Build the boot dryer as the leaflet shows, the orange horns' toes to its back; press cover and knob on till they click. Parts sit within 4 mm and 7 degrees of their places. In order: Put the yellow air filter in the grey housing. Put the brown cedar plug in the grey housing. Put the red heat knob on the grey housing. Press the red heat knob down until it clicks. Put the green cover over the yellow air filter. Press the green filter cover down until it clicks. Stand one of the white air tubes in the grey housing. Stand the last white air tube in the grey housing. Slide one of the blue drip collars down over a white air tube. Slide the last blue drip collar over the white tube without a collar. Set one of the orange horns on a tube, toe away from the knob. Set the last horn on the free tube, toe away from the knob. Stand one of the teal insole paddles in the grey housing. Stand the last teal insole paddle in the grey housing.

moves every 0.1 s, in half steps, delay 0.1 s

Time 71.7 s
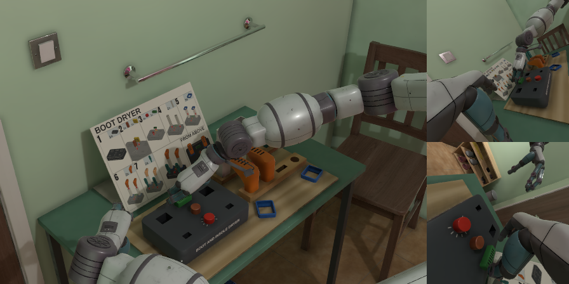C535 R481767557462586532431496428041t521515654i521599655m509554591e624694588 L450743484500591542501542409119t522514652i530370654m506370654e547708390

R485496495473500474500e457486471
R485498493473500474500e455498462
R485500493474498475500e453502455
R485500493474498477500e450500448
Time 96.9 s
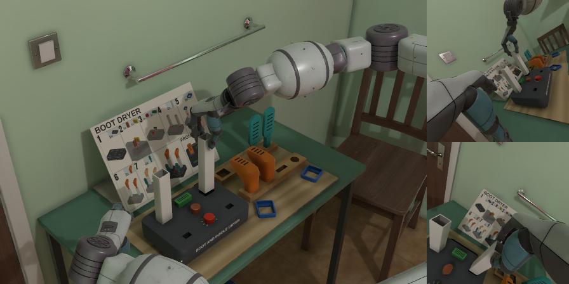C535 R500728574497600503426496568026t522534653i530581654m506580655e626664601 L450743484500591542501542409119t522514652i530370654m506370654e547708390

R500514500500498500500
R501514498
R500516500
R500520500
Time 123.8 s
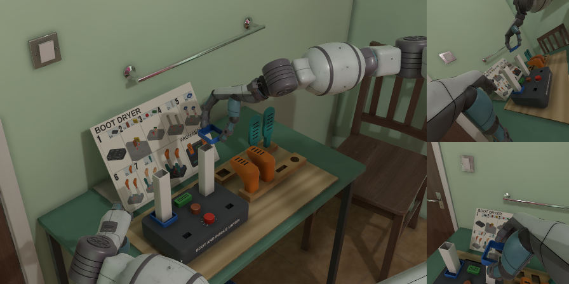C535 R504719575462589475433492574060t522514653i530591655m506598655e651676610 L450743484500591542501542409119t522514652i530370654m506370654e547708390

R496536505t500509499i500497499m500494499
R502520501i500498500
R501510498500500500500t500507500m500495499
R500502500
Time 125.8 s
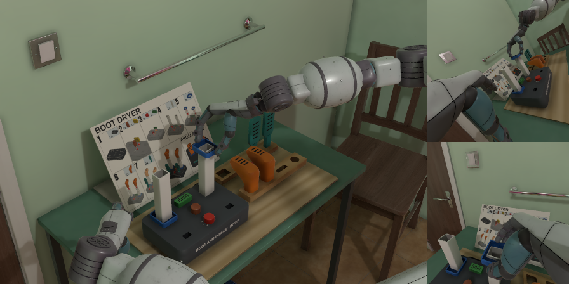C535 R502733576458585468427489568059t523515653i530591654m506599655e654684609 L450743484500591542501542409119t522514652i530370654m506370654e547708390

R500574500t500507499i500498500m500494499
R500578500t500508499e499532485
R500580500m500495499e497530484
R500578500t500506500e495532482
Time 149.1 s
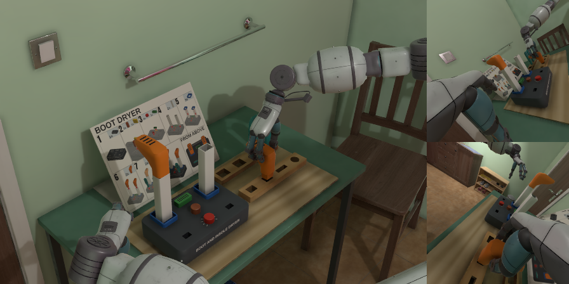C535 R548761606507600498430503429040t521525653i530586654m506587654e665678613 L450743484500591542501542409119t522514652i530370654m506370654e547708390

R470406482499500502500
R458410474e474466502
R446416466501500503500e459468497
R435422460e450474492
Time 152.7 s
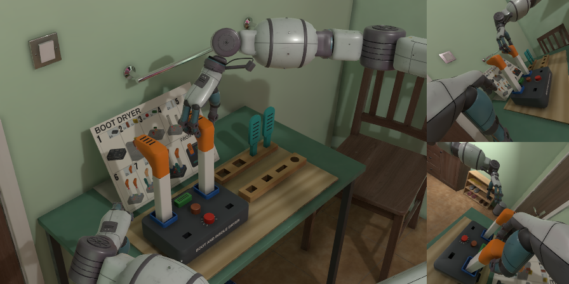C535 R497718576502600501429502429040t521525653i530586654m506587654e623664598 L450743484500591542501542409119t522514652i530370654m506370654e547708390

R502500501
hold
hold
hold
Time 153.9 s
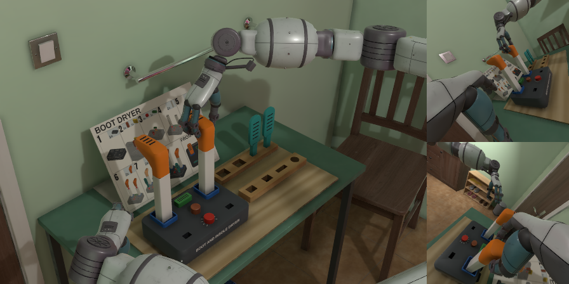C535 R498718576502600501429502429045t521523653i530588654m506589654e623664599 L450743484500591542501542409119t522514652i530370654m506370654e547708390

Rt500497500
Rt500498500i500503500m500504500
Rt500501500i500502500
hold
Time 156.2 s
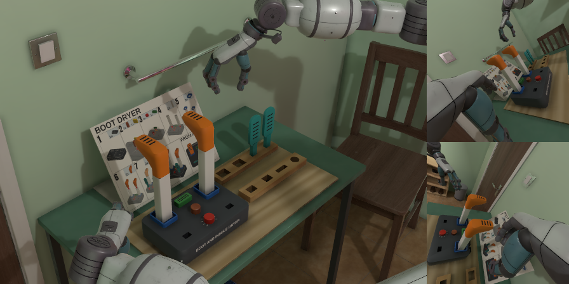C535 R518700605500600501401500488051t521522653i530593654m506594655e656651616 L450743484500591542501542409119t522514652i530370654m506370654e547708390

R558530582501536503500e567496515
R556530581501536503500e563502512
R553534576501536503500e556506508
R550542573499538502500e549508505
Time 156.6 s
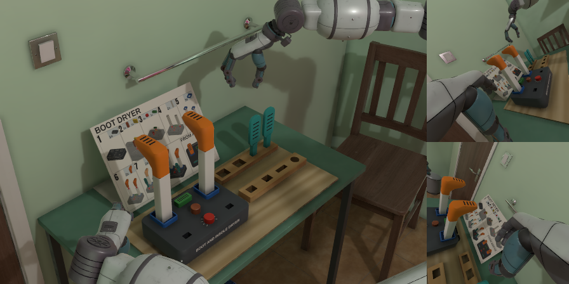C535 R532707625498600502402497520051t521522653i530593654m506594655e673652620 L450743484500591542501542409119t522514652i530370654m506370654e547708390

R542544564499538502500
R537558554501536503500
R529568541501536503500
R523574533501536503500
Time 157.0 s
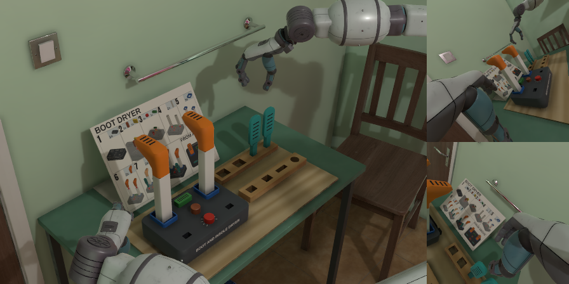C535 R540716637497600502410496543051t521522653i530593654m506594655e679654620 L451743484500591542501542409119t522514652i530370654m506370654e547708390

R513574523502534501500
R508574513502530501500e486522498
R503562505502524501500e484518497
R500546500502516501500e489516496
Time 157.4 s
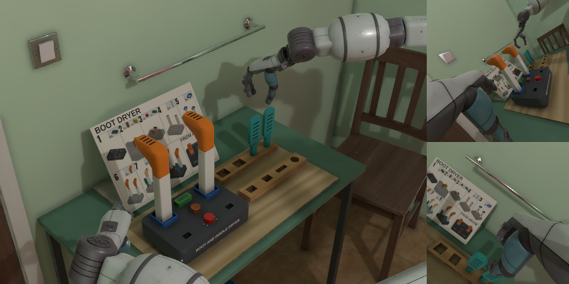C535 R544732643496600503424495565051t521522653i530593654m506594655e679659620 L451743484499591542501542409119t522514652i530370654m506370654e547708390

R498524499502508501500
hold
R501504498500500500500
hold
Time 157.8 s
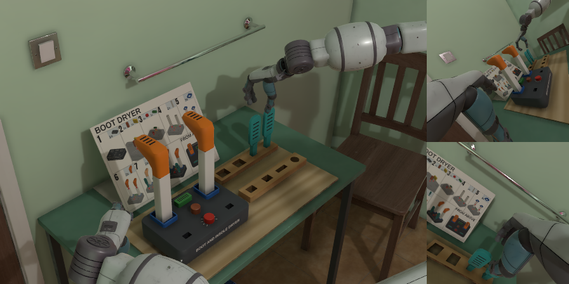C535 R544739643496600504429494571051t521522653i530593654m506594655e678662619 L450743484500591542501542409119t522514652i530370654m506370654e547708390

hold
hold
R493502496t500504500i500497500m500496500
R487506489498500499500t500508500i500493500m500493500
R483518486t500505500i500495500m500495500
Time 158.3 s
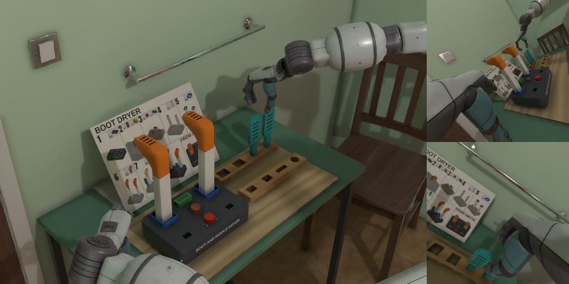C535 R544739643496600504429494571050t521522653i530593654m506593655e677662619 L450743484500591542501542409119t522514652i530370654m506370654e547708390

R485528487t500505500i500495500m500495500
R490538492t500504500i500496500m500495500
R496542499500498500500
R500542500m500499500
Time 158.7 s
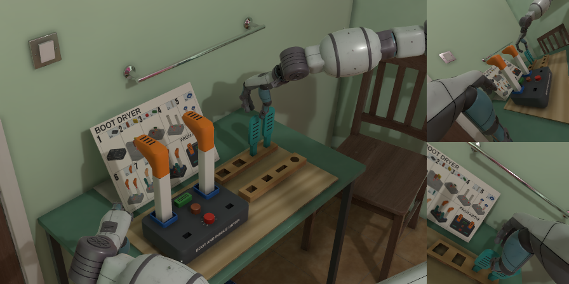C535 R540745640497600503429495571035t521530653i530585654m506585655e673665618 L450743484500591542501542409119t522514652i530370654m506370654e547708390

R502538501t501510498i500494499m500497499
R500528500t500501500i499500500m500499500
R500520500t500506499i500496499m500497499e494502498
Rt499497501i500502501m500501501
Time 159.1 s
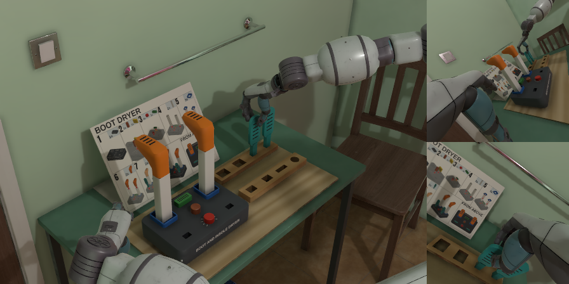C535 R541753640497600503429495570025t522536652i530581654m506582654e672668617 L450743484500591542501542409119t522514652i530370654m506370654e547708390

Rm500501500
hold
R500502500t500498500i500501500m500501500
Rt500502500i500497500m500498500
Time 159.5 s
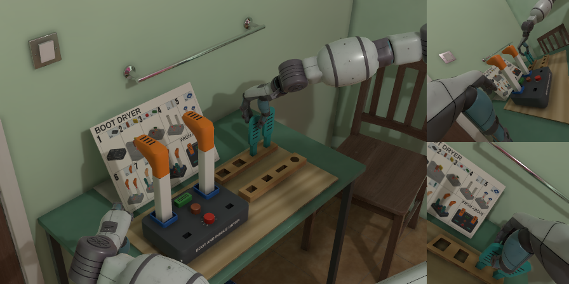C535 R541754640497600503429495570028t521534653i530583655m506583654e672668617 L451743484500591542501542409119t522514652i530370654m506370654e547708390

Rt500506500i500494500m500496500
Rt500505500i500494500m500495500
Rt500505500i500494500m500495500
Rt500504500i500494500m500495500
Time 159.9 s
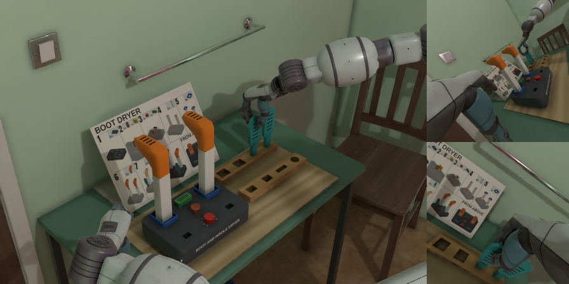C535 R541754640497600503429495570019t521538653i530577655m506579654e672668617 L450743484500591542501542409119t522514652i530370654m506370654e547708390

Rt500504500i500494500m500495500
Rt500505500i500493500m500495500
Rt500505500i500493499m500495500
Rt500500499i500499499m500495500
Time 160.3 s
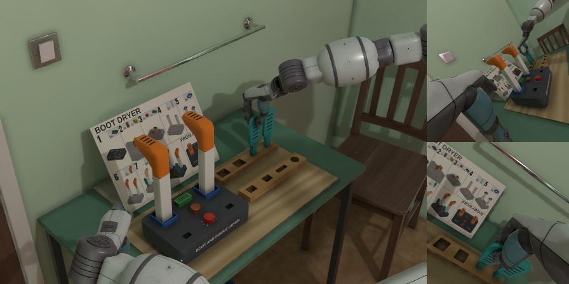C535 R541754640496600503429495570009t521542654i530571656m506573655e672668617 L450743484500591542501542409119t522514652i530370654m506370654e547708390

Rt501507498i500494498m500499499
Rt502518494i499488496m500497498
Rt503528490i499482493m500494496
R500496500t503529489i499481492m500492496
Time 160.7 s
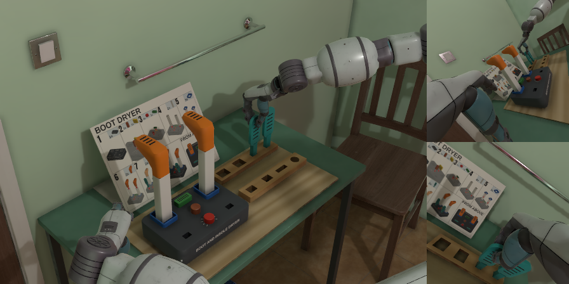C535 R541754640497600503429495570007t521543653i530569655m506572654e672668617 L450743484500591542501542409119t522514652i530370654m506370654e547708390

R500484500t504529489i499480492
R500468500m501492496
R501452498
R501438496
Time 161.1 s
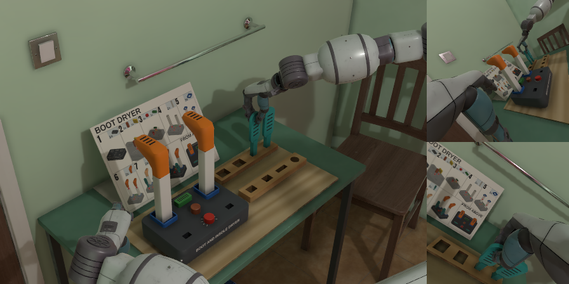C535 R540749640496600503429495570006t521543653i530569655m506571654e673667618 L450743484500591542501542409119t522514652i530370654m506370654e547708390

R499424483
R498418461e506468506
R495434431e499474504
R492458407e489488501
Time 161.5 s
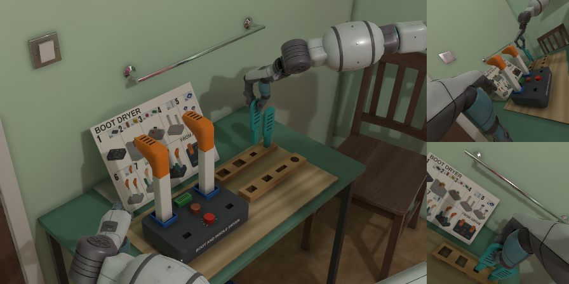C535 R540733634496600503429495570006t521543653i530569655m506571654e675661619 L451743484500591542501542409119t522514652i530370654m506370654e547708390

R490484396e480500498
R486494393e472506495
R483498391e463508492
R481498391e455510490
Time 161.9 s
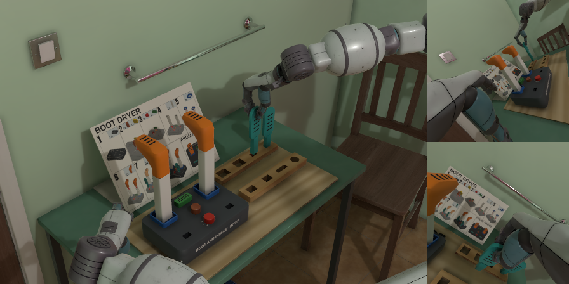C535 R537729609496600503429495570006t521543653i530569655m506571654e669661618 L450743484500591542501542409119t522514652i530370654m506370654e547708390

R476500391e445512487
R472500392500500500500e438512484
R467498395e433512480
R462498395e426514474
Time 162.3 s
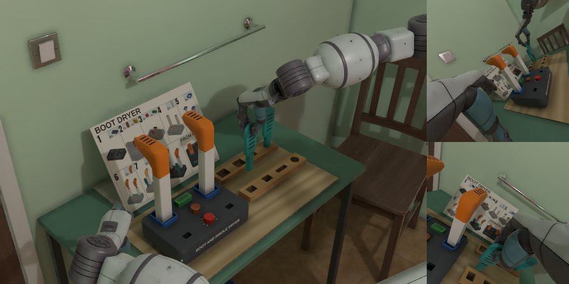C535 R533729588496600504429495570006t521543653i530569655m506571654e660663616 L451743484500591542501542409119t522514652i530370654m506370654e547708390

R457496398e421512470
R454498401e417512465
R449500404e414514460
R443498404e412510453
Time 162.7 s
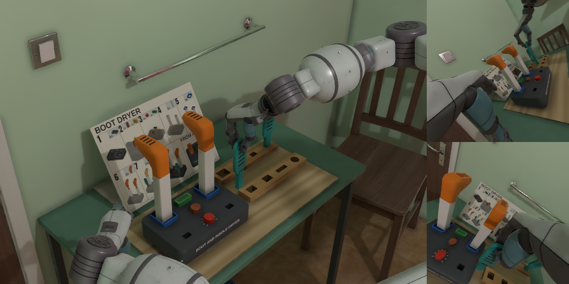C535 R523729566496600504429495570006t521543653i530569655m506571654e643666609 L451743484500591542501542409119t522514652i530370654m506370654e547708390

R440498407500498500500e412510448
R437498410e413508444
R431500415e413508438
R426496417e417504433
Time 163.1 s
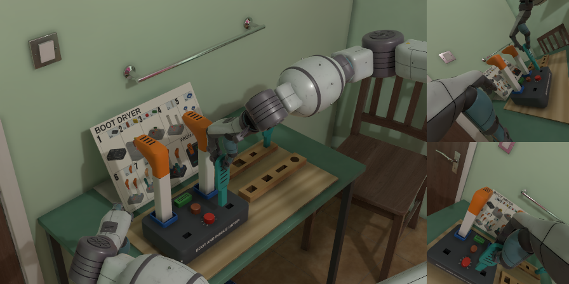C535 R509729546497600504428495569006t521543653i530569655m506571654e624668598 L451743484500591542501542409119t522514652i530370654m506370654e547708390

R424496423e420502430
R422500429e425502427
R431510440501500503500e436506433
R443516454
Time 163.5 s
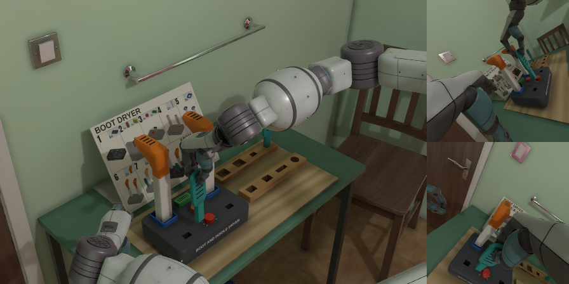C535 R492729530497600504428495569006t521543653i530569655m506571654e606669583 L451743484500591542501542409119t522514652i530370654m506370654e547708390

R468526475
R489526494
R501518504
hold
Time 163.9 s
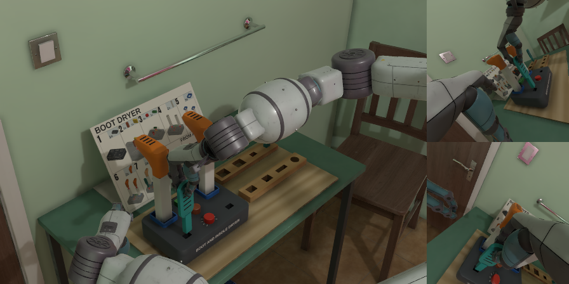C535 R486734525496600504428494569006t521543653i530569655m506571654e599671574 L450743484500591542501542409119t522514652i530370654m506370654e547708390

hold
hold
hold
hold
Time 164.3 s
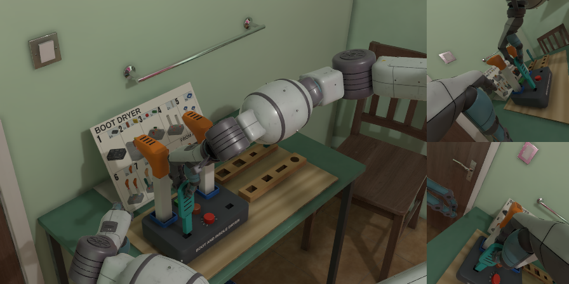C535 R487734525496600504428494569006t521543653i530569655m506571654e600672574 L450743484500591542501542409119t522514652i530370654m506370654e547708390

hold
hold
hold
R500504500500504500500
R499508502498510499500
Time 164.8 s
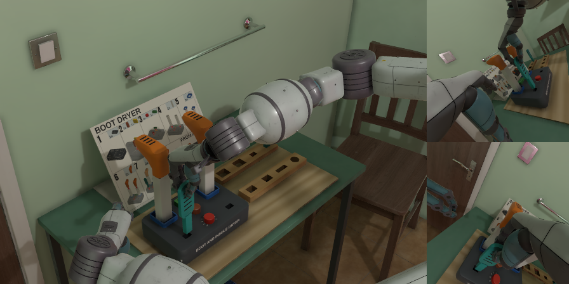C535 R487734525496600504428494569006t521543653i530569655m506571654e600672574 L450743484500591542501542409119t522514652i530370654m506370654e547708390

R497510501497512501500
R497510501497510501500
R500514500500506500500
R500516500
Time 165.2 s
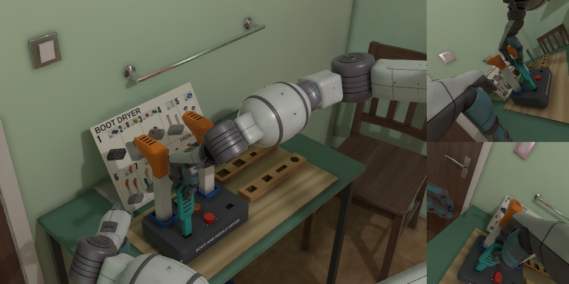C535 R486736526495600503434495575006t521543653i530569655m506571654e599674573 L450743484500591542501542409119t522514652i530370654m506370654e547708390

R500518500
R499520502e501504498
R500524500e501506498
R500526500e501510498
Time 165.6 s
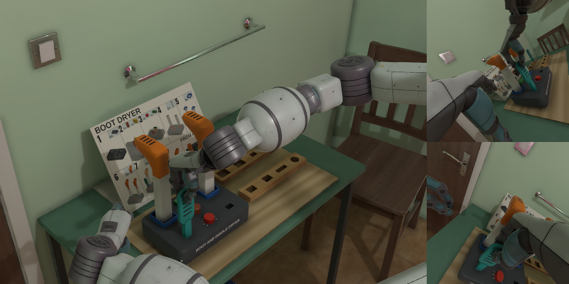C535 R486740526496600503434495575006t521543653i530569655m506571654e599675572 L450743484500591542501542409119t522514652i530370654m506370654e547708390

R500528500t505529489m500492497e503512497
R500520500
hold
R502500501
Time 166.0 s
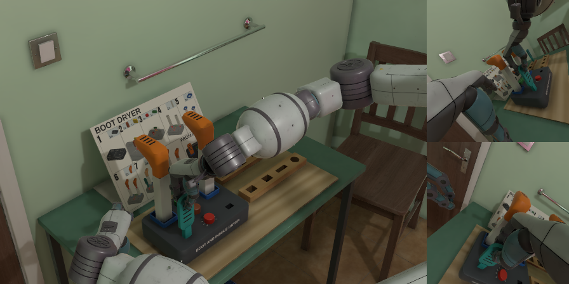C535 R486745526496600503434495575006t521544653i530569655m506571654e599677571 L450742484499591542501542409119t522514652i530370654m506370654e547708390

R500498500
hold
hold
hold
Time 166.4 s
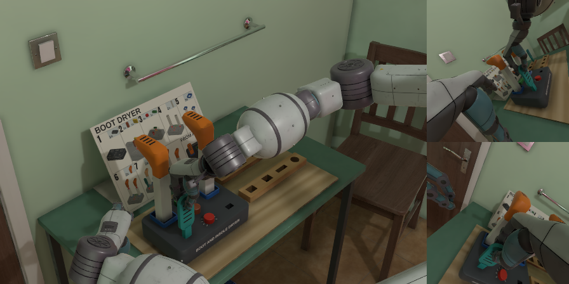C535 R486745526496600503434495575006t521544653i530569655m505571654e599678571 L450743484500591542501542409119t522514652i530370654m506370654e547708390

hold
Rt503515495i499490496m500496498
Rt500501500i500499500m500499500
Rt500499500i500501500m500501500
hold
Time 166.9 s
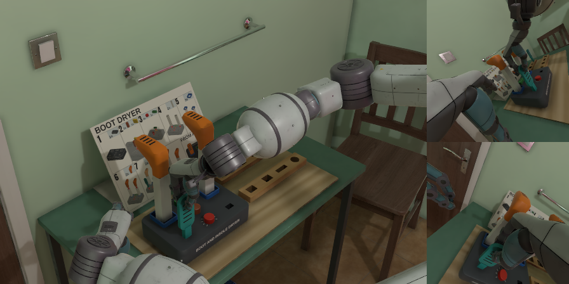C535 R486745526496600503434495575008t521542654i530570656m505572655e599678571 L450743484500591542501542409119t522514652i530370654m506370654e547708390

Rt500500499i500500499m500501500
Ri500501500m500502500
Rt500496500i500505500m500505500
Rt501492500i500512499m500508500
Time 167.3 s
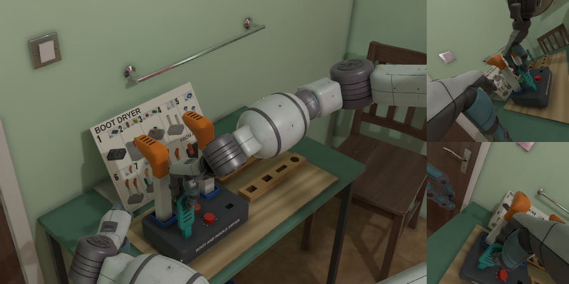C535 R486745526496600503434495575011t521541653i530572655m505574655e599678571 L450743484500591542501542409119t522514652i530370654m506370654e547708390

Rt501490500i500512499m500509500
Rt501495500i500508500
hold
hold
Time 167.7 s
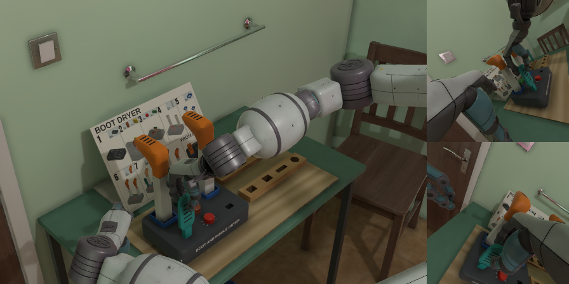C535 R486745526496600503434495575031t522532653i530584655m505583655e599678571 L450743484500591542501542409119t522514652i530370654m506370654e547708390

Ri500499500
hold
hold
hold
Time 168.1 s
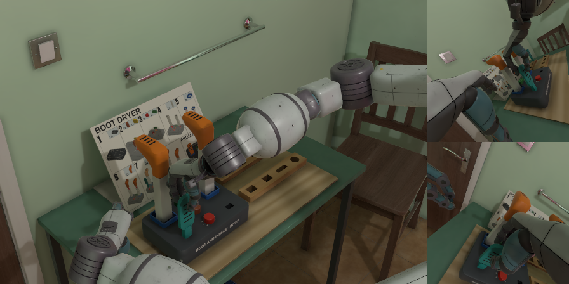C535 R486745526496600503434495575031t522532653i530583655m505584655e599678571 L450743484500591542501542409119t522514652i530370654m506370654e547708390

R500492500
R500478500
R502456501
R502434501e498468512
R513426511e507462525
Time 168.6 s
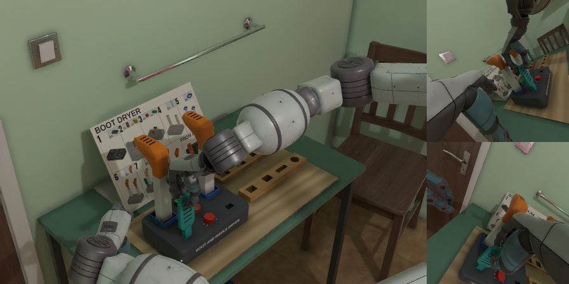C535 R486740526496600504434494575031t522532653i530583655m505584655e599676572 L450743484500591542501542409119t522514652i530370654m506370654e547708390

R537432529e526464544
R559454546e547478562
R573482561e565492572
R580506572498498499500e577502575
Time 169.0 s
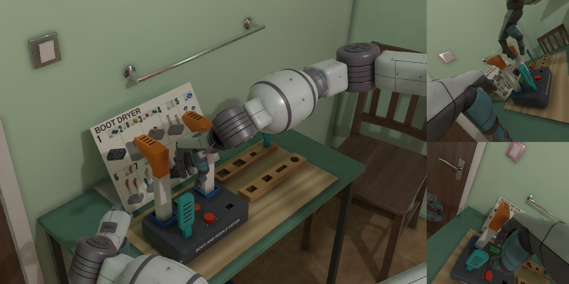C535 R493726531495600504434494575030t522532653i530583655m505584655e604669581 L450743484500591543501543410119t522514652i530370654m506370654e547708390

R578512576e583500573
R575508579501498498500e583498567
R573510580e585496561
R570514584e589496556
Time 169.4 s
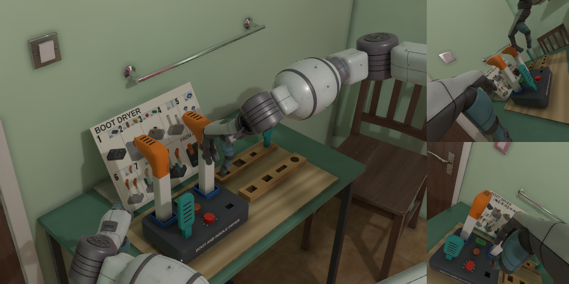C535 R510727547495600503433494574030t522532653i530583655m505584655e622668597 L450742484499591542501542409119t522514652i530370654m506370654e547708390

R565510586500498500500e590492552
R561508589e590490548
R559514591499498497500e587492543
R553510595e587490537
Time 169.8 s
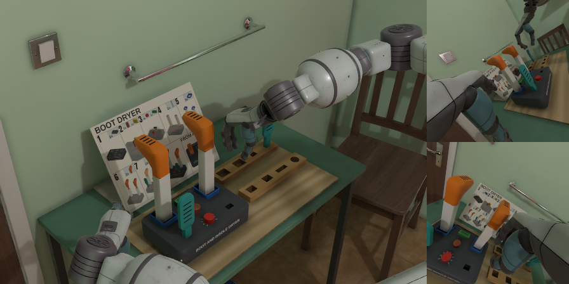C535 R527730568495600504432494573030t522532653i530583655m505584655e646667611 L451743484500591542501542409119t522514652i530370654m506370654e547708390

R549508596501498498500e586488532
R546508597e582486526
R546512599e579488523
R541508600500498500500e576486518
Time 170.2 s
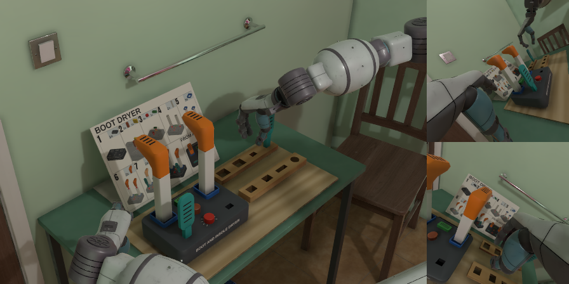C535 R536732586496600504431495573030t522532653i530583655m505584655e660665615 L450743484500591542501542409119t522514652i530370654m506370654e547708390

R537510600e569488514
R532506603e561486511
R532510603e554490509
R527508603e548490507
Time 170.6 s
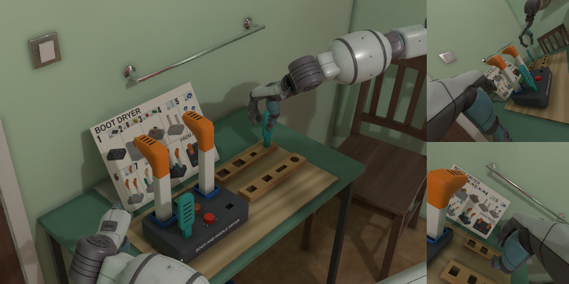C535 R545734609496600503431495572030t522532653i530583655m505584655e675662619 L450743484499591542501542409119t522514652i530370654m506370654e547708390

R525506605502498501500e541490505
R522508606e535492503
R521510605e527494502
R519510605e518496502
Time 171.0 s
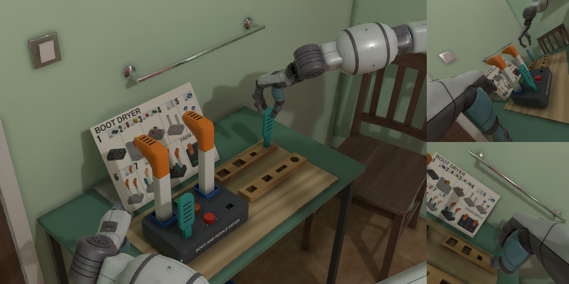C535 R550736631496600504430495571030t522532653i530583655m505584655e684660620 L450743484500591542501542409119t522514652i530370654m506370654e547708390

R517514598500498500500e510500501
R509524575e503504499
R504542539e494512498
R501554511e492518498
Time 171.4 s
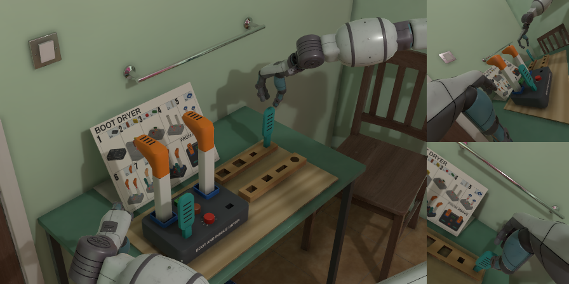C535 R554739652496600503429495571030t522532653i530583655m505584655e686660620 L450743484499591542501542409119t522514652i530370654m506370654e547708390

R502560501e490520497
R498548499
R500538500
R501528498
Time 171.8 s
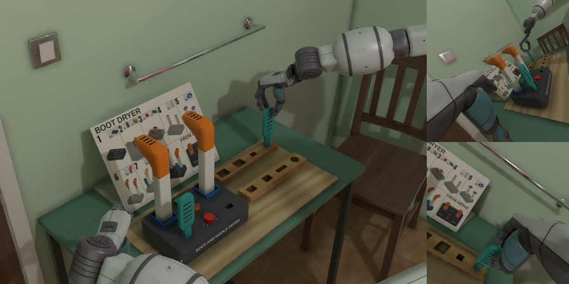C535 R554750654496600504429495571030t522532653i530583655m505584655e684663619 L450742484499591542501542409119t522514652i530370654m506370654e547708390

hold
R500500500
hold
hold
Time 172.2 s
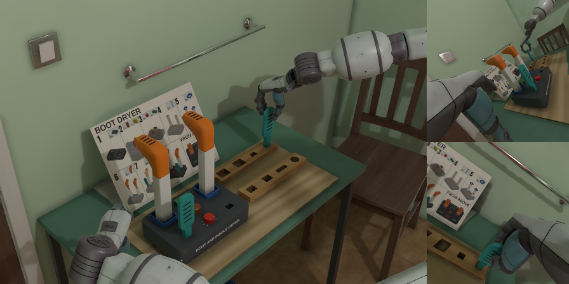C535 R554754654496600504429495571030t522532653i530583655m505584655e683665619 L450743484500591542501542409119t522514652i530370654m506370654e547708390

hold
hold
R497502501498500499500t500503500i500495500m501496500
R497502503496498499500t500505500i500494500m501495500
Ri500493500m500495500
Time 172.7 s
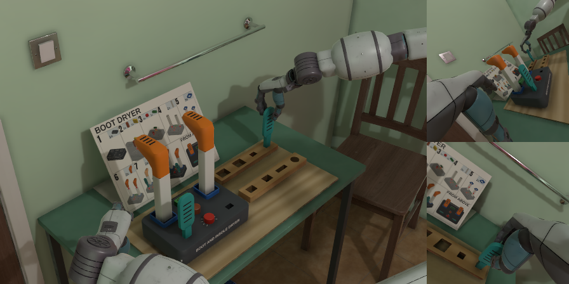C535 R554754654496600503429496570027t522534653i530580655m506582655e683665619 L450743484500591542501542409119t522514652i530370654m506370654e547708390

Rt500504500i500493500m500495500
Rt500504500i500493500m500495500
Rt500504500i500493500m500495500
Rt499504500i500493500m500494500
